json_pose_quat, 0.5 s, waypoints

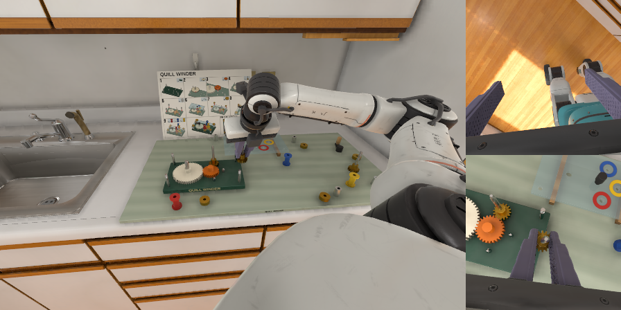R 411 -474 104, 39 -31 -86, -62 -79 0, 18. L 319 192 244, 0 0 -100, 0 -100 0, 128. Base. Head -51 35. Camera 125 -69 442, 51 -64 -57, -78 -62 0
{"right": {"position": [0.411, -0.474, 0.104], "rotation": [0.087, 0.913, -0.315, 0.245], "gripper": 0.018}, "left": {"position": [0.319, 0.192, 0.244], "rotation": [0.000, 1.000, 0.000, 0.000], "gripper": 0.128}, "base": [0.000, 0.000, 0.000], "head": [-0.897, 0.610]}

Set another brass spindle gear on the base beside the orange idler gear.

{"right": {"position": [0.449, -0.386, 0.085], "rotation": [0.061, 0.936, -0.270, 0.216], "gripper": 0.000}, "left": {"rotation": [0.001, 1.000, 0.000, 0.000]}}
